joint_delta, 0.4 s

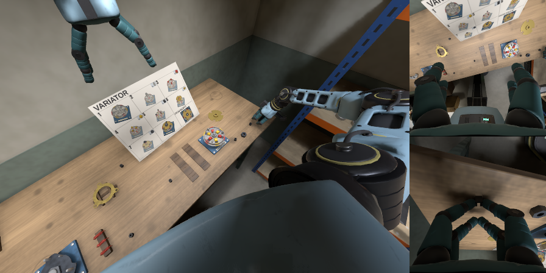R joints 48 84 -79 78 -67 43 40, 439 -533 24, 32 18 -93, -50 87 0, 9, tips 19 -11 131, 19 14 131, -19 7 131, -19 -7 131. L joints 137 1 -115 59 -39 98 -39, 472 -4 454, 0 0 -100, 0 -100 0, 112, tips 19 66 131, 19 -66 131, -19 -66 131, -19 66 131. Torso joints 782. Base. Camera 116 -35 619, 49 -25 -83, -45 -89 0

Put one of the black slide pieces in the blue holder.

R505510504514493507511491t500508497i500487495m500489494r500512495 L500500500501500500500500 B500500500
